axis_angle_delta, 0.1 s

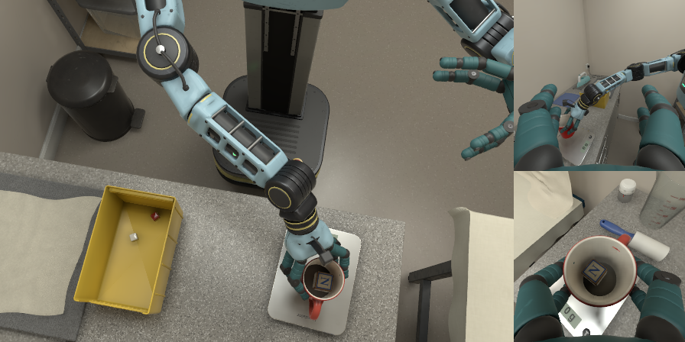R 630 178 138, 56 40 -73, 60 -80 3, 68, tips 19 -41 131, 19 43 131, -19 42 131, -19 -40 131. L 385 313 432, 36 -93 -7, -93 -35 -5, 112, tips 19 66 131, 19 -66 131, -19 -66 131, -19 66 131. Camera 726 76 1057, -30 -6 -95, -18 98 0

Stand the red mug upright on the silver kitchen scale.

right position: -0.1 0.7 -3.7; rotation: 0.96 -0.28 0.07 1.7; gripper: 5.3; thumb: 0.0 2.2 -0.4; index: 0.1 -3.2 -0.6; middle: 0.1 -3.3 -0.7; ring: 0.1 3.2 -0.7
left position: 0.0 0.0 0.0; rotation: 0.01 -0.97 -0.26 0.1
